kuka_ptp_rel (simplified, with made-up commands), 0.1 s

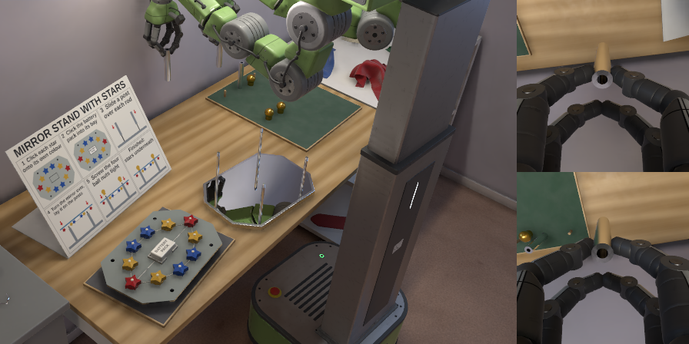R joints -32 26 57 35 104 165 49, 535 82 283, 0 -1 -100, 4 100 -1, 11, tips 18 -13 146, 18 14 146, -18 5 143, -18 -6 143. L joints 6 14 79 23 116 154 17, 580 248 282, 1 -1 -100, 4 100 -1, 11, tips 18 13 146, 18 -14 146, -18 -6 143, -18 5 143. Torso joints 730. Base. Camera -687 1255 1172, 50 -59 -64, -71 -70 8

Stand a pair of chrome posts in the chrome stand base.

R: PTP_REL {A1 -1.40, A2 1.66, A3 -0.78, A4 -1.02, A5 -0.13, A6 -0.08, A7 0.51}
R: GRIP(0.0)
L: PTP_REL {A1 1.38, A2 0.92, A3 0.21, A4 -1.17, A5 -0.35, A6 0.28, A7 -1.29}
L: GRIP(0.0)
